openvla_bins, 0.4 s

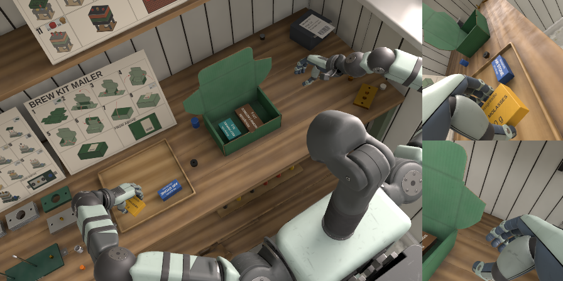R 293 -205 1249, -41 51 76, -36 -85 38, 35, tips 12 16 104, 18 63 106, 4 63 105, -10 63 102. L -247 199 1219, 12 50 86, -66 69 -31, 45, tips 13 -9 105, 18 -67 105, 3 -67 105, -11 -67 102. Base. Camera 2030, -13 -50 -85

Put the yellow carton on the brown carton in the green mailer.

128 128 128 128 128 128 109 128 128 128 128 128 128 128 128 128 128 128 128 153 86 104 129 133 134 93 130 112 122 127 137 125 128 133 126 129 131 127 128 128 128
